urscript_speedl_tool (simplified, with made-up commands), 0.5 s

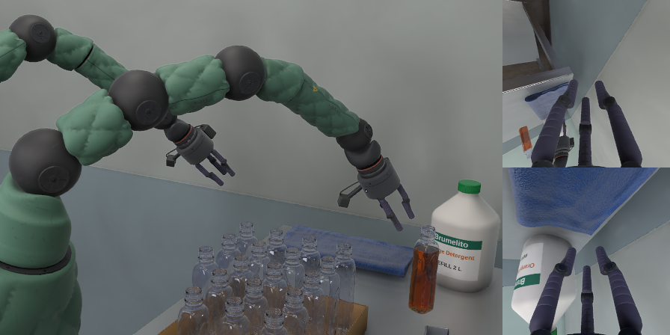R 354 517 1393, 51 84 15, -49 15 86, 36. L -63 485 1618, 62 72 32, -24 -21 95, 32. Camera 621, 0 28 96, 100 -2 0

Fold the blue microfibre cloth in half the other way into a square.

right: speedl(in_tool([0.020, -0.029, 0.003, -0.33, 0.00, -0.56]), a=5)
right: rq_move(156)
left: speedl(in_tool([0.113, 0.169, -0.119, 0.08, 0.37, -0.08]), a=5)
left: rq_move(176)
